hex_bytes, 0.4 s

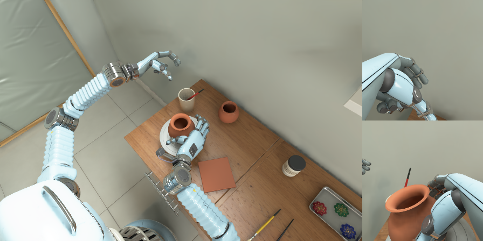R -50 738 404, -54 57 61, 75 0 67, 108, tips 16 9 119, 25 169 119, 7 169 119, -12 170 114, -28 166 92. L -86 642 640, 77 58 -26, -32 0 -95, 70, tips 16 -45 128, 26 -132 128, 7 -132 127, -9 -63 71, -21 -60 63. Camera 1720, -7 85 52, 100 8 0

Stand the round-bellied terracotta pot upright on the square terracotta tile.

7F680189D7FF8008010008008008008008008008008008008008008008008008008038008047FF800801580800800800800800800800800800800800800800800800
